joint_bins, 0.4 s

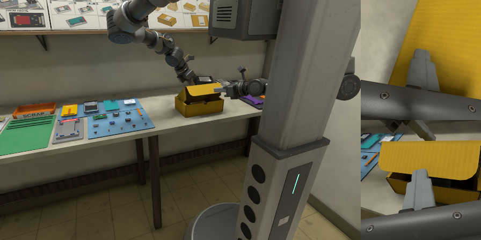R joints -16 15 -67 113 46 -11 -10, 320 -4 150, 88 38 -27, 40 -92 1, 0. L joints 63 27 -96 94 -38 -11 61, 481 36 121, 7 -57 -82, -99 -13 0, 0. Torso joints 887. Base. Camera -502 547 463, 82 -36 -44, -40 -92 1

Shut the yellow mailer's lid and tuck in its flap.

141 127 127 125 120 112 135 0 128 128 128 128 128 128 128 0 128 128 128 128
